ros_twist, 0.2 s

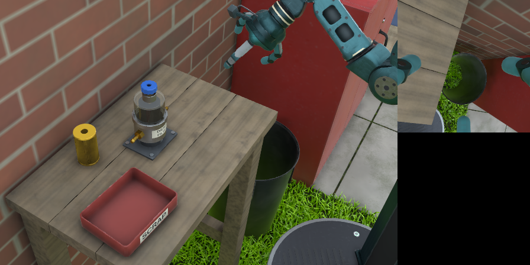R 398 -243 980, 30 -45 -84, -68 -72 14, 103, tips 0 -64 153, 50 29 153, -50 29 153. Camera 578 771 1676, -6 -72 -70, -100 3 5

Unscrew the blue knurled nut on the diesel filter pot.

twist: {linear: {x: 0.163, y: 0.110, z: 0.085}, angular: {x: 0.51, y: 0.49, z: -0.51}}
gripper: {position: 0.086}
thumb: {thumb_x: 0.000, thumb_y: 0.023, thumb_z: 0.000}
index: {index_x: -0.018, index_y: -0.012, index_z: 0.000}
middle: {middle_x: 0.026, middle_y: -0.015, middle_z: 0.000}
